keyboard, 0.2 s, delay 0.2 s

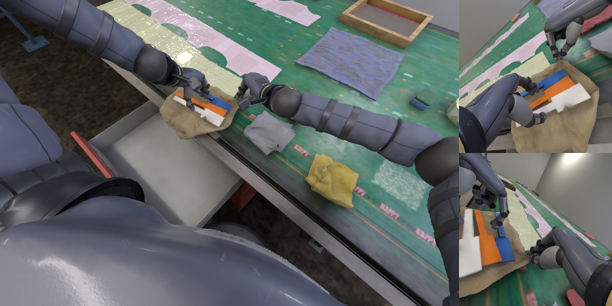R 41 470 467, -31 89 32, -22 -40 89, 0, tips 13 39 125, 25 48 125, 3 46 125, -10 43 56, -22 42 51. L -103 458 438, 2 100 -1, -50 0 -86, 48, tips 15 -15 124, 24 -78 125, 7 -78 126, -10 -40 66, -21 -40 59. Base. Head 22 62. Camera 1347, 0 88 47, 100 0 0

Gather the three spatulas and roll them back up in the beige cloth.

L> d5 r4 w11 e2 x15 thumb 0 -4 0 index 0 7 0 middle 0 8 1 little 0 1 1
